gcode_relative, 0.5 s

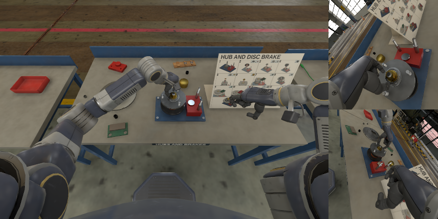R 381 -308 208, 0 0 -100, 70 71 1, 28, tips 17 17 107, 16 77 107, 6 43 74, -10 41 66, -21 40 59. L 539 -35 142, 0 0 -100, -77 64 0, 19, tips 15 -23 124, 15 -70 125, 7 -43 74, -10 -40 65, -21 -39 60. Base. Head 0 57. Camera 103 -1 654, 54 0 -84, 0 -100 0

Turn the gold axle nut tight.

T1 G91 G1 X-0.4 Y-0.8 Z-0.1 A0.0 B0.0 C0.0 S28.4
T2 G91 G1 X-17.6 Y-29.9 Z-0.2 A0.0 B0.0 C0.0 S17.6
